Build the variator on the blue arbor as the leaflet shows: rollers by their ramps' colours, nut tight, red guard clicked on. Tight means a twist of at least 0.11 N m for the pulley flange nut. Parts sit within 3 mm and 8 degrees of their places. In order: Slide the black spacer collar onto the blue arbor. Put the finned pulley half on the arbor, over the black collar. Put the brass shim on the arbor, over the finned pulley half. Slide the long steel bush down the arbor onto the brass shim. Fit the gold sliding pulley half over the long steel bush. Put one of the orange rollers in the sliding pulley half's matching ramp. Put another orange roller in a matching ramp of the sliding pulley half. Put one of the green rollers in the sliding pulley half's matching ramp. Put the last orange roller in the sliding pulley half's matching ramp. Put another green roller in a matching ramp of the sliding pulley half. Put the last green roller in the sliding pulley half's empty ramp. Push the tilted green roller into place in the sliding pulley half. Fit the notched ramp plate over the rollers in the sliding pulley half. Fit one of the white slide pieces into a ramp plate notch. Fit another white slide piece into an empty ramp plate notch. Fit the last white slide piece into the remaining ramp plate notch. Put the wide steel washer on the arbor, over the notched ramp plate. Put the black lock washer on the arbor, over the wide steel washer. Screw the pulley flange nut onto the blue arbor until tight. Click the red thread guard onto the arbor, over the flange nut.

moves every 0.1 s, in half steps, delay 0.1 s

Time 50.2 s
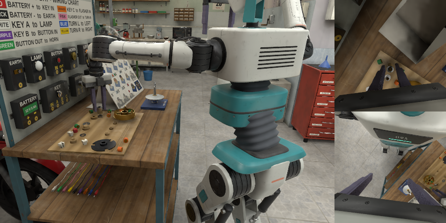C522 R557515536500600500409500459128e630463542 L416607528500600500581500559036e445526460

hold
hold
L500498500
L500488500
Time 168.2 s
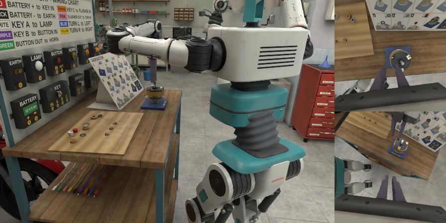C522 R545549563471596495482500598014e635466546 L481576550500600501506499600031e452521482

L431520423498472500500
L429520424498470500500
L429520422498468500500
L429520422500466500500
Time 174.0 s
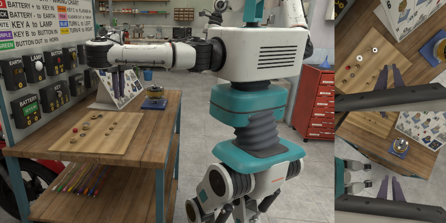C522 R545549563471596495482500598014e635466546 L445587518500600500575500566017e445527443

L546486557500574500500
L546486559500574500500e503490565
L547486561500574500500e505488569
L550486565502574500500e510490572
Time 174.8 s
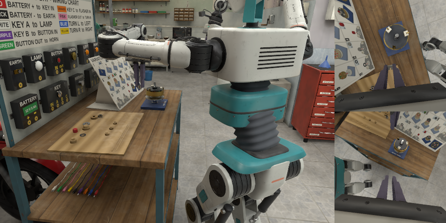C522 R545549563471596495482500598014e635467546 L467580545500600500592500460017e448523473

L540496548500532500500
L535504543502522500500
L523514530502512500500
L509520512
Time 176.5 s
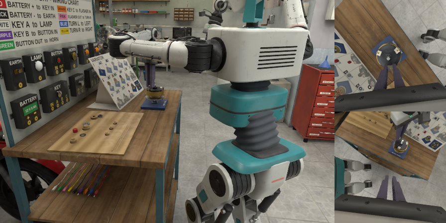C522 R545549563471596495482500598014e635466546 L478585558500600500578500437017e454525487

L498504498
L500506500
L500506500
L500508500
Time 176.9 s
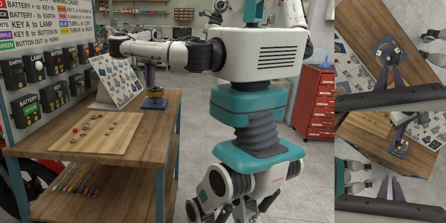C522 R545549563471596495482500598014e635466546 L478586558500600501578500437017e453526486

L500508500498498500500
L502508500498496500500
L502508500500494500500
L502506500502494500500
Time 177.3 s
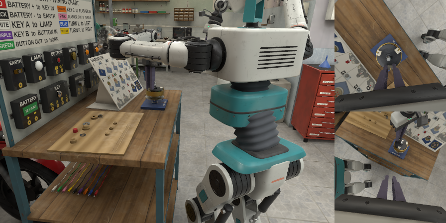C522 R545549563471596495482500598014e635466546 L478588558500600500580500440017e454526487

L502504498
hold
hold
L500500500498500500510
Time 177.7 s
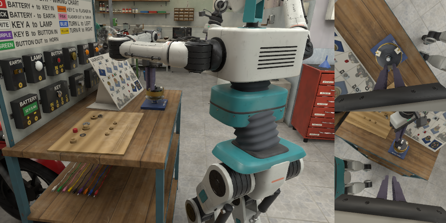C522 R545549563471596495482500598014e635466546 L478588557500600500581500441017e453527486

L500500500500500500508
L500500500500500500500
hold
L500498500
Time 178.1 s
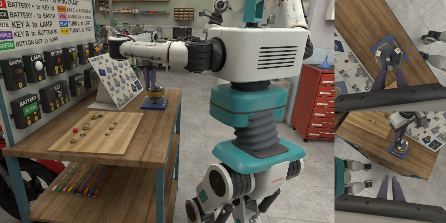C522 R545549563471596495482500598014e635466546 L478588557500600500581500441027e453527486

L500488500
L498472500
L495450497e499476496
L489436488500500500519e498466492
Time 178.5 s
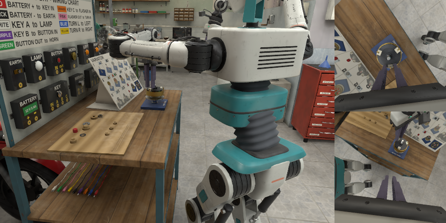C522 R545549563471596495482500598014e635466546 L478584557500600500581500441025e454526487

L464452467500498500500
L438480442
L427506433500496500500
L427524431500496500500
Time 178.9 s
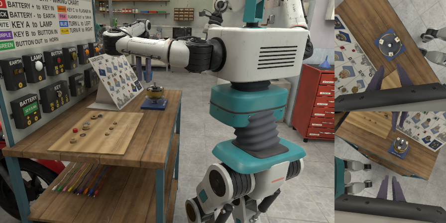C522 R545549563471596495482500598014e635466546 L468576548500600500581500442044e450522479

L427532433500494500500
L427534433498494500500
L427534433498494500500
L427534433500494500500e495506425
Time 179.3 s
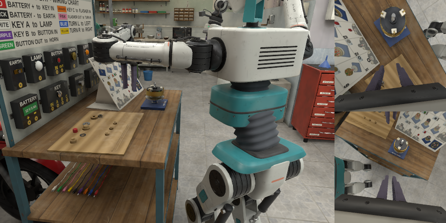C522 R545549563471596495482500598014e635466546 L452583534500600500584500445044e446526461

L427534433500492500500
L427534433500492500500
L427534433498492500500
L427532433498494500500
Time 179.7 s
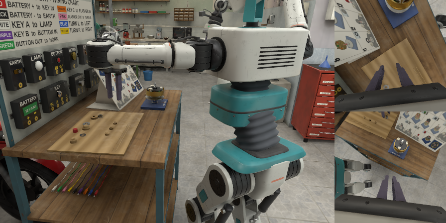C522 R545549563471596495482500598014e635466546 L436590519500600500587500450044e445528446

L428532434500494500500
L430532434500494502500
L437532441500494502500
L445530449
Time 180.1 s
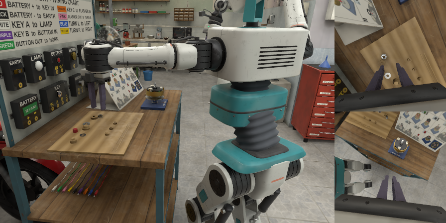C522 R545549563471596495482500598014e635466546 L420597504500600500589500454044e446529435

L451530456498498500500
L459532462
L474530477500498502500
L490526490
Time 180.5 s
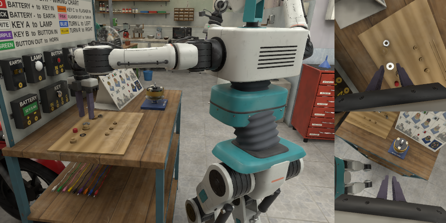C522 R545549563471596495482500598014e635466546 L410604495500600500590499456044e447530431

L498516498
hold
hold
hold
L502506502
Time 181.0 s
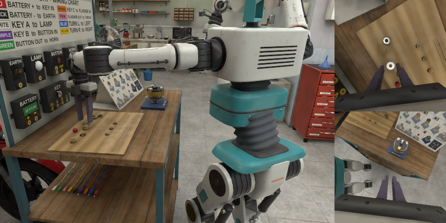C522 R545549563471596495482500598014e635466546 L409607495500600500590500456044e447530430

L504514501
L502520500
L500518500
L500510500
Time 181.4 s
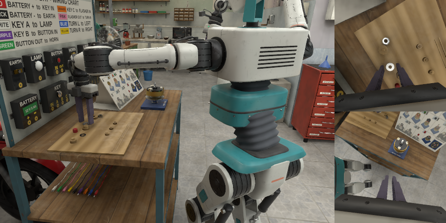C522 R545549563471596495482500598014e635466546 L410610495500600500590500456044e447531431

hold
L500502500500500500483
hold
hold
hold
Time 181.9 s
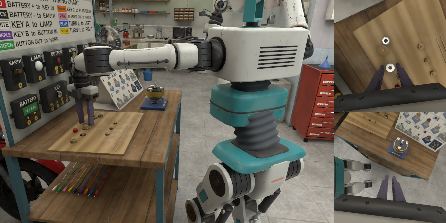C522 R545549563471596495482500598014e635466546 L410611495500600500590500456044e447531431

hold
L498502500
L500500500
L500488500
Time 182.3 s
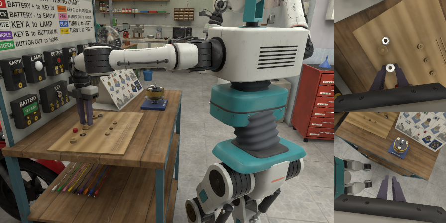C522 R545549563471596495482500598014e635466546 L410611495500600500590500456031e447531431

L503474503
L519460520
L540452540
L558454556
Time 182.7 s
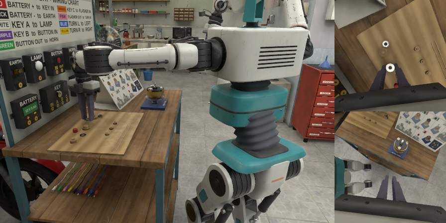C522 R545549563471596495482500598014e635466546 L413604498499600500590501456031e447530431

L569462566
Re502500500 L574466571e490492545
L574468571e491490551
L574468571e492492555
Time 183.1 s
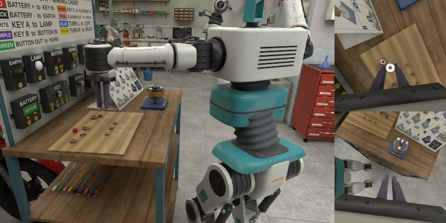C522 R545549563471596495482500598014e635466546 L430595514499600500590501456031e445529441

L576470571e497492560
L574468573
L574470571
L574470571
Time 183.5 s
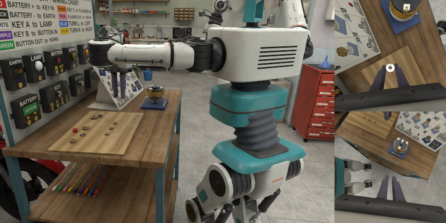C522 R545549563471596495482500598014e635466546 L444589528499600500590501456031e445527451

L574468571
L574468573
L574470573e521480581
Re500500500 L574470571
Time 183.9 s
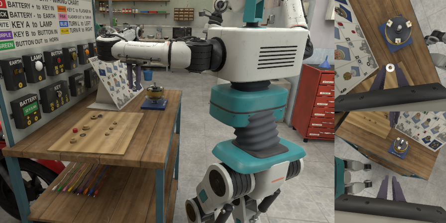C522 R545549563471596495482500598014e635466546 L461582544500600500590500456031e447526468

L571470568
L563474561
L553482552
L548488547
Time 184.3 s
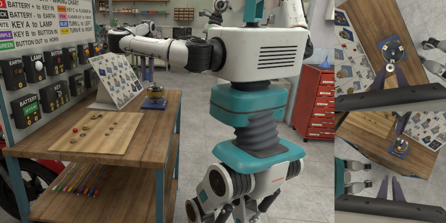C522 R545549563471596495482500598014e635466546 L476576558499600499590500456031e453521486

L542496542
L527508527
L511518512
L502516502
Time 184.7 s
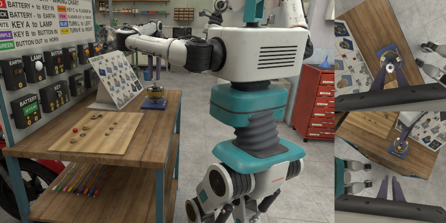C522 R545549563471596495482500598014e635466546 L483576565499600500590500456031e459520495

hold
L500500500
hold
L500500500
L500504500
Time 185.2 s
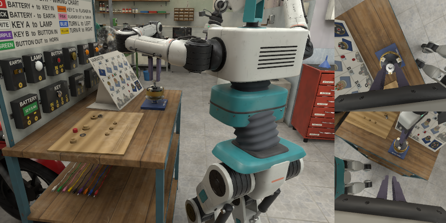C522 R545549563471596495482500598014e635466546 L483578565500600500590500456031e459521495

L502510500
L502512500
L500512500
L498512500
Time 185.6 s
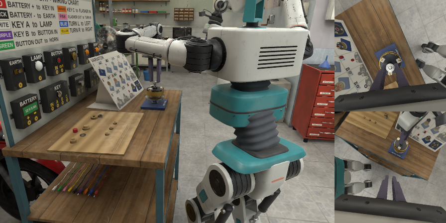C522 R545549563471596495482500598014e635466546 L484580565500600500590500456031e459522495

L500512500
L500510500
L500510500
L500512500
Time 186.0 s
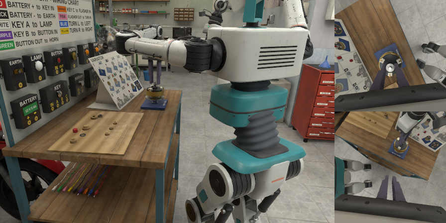C522 R545549563471596495482500598014e635466546 L484582565500600500590500456031e459523495

L500512500
L500512500
L500512500
L500510500
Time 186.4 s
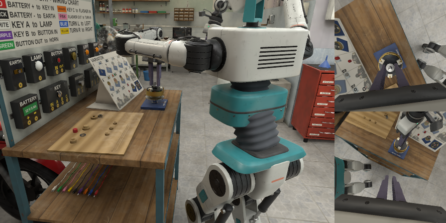C522 R545549563471596495482500598014e635466546 L484585565500600500590500456031e459524495

L500508500
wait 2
L498502500500500500510
L500502500500500500504
L500500500
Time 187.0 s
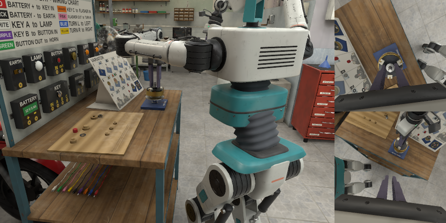C522 R545549563471596495482500598014e635466546 L484586565500600500590500456031e458525495

L500490500
L500476498
L491456490
L482444475
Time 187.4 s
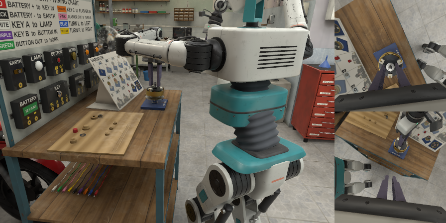C522 R545549563471596495482500598014e635466546 L484584565500600500590500456035e458524495

L464462449
L448492426e460496425
L442514417e460502413
L442522417
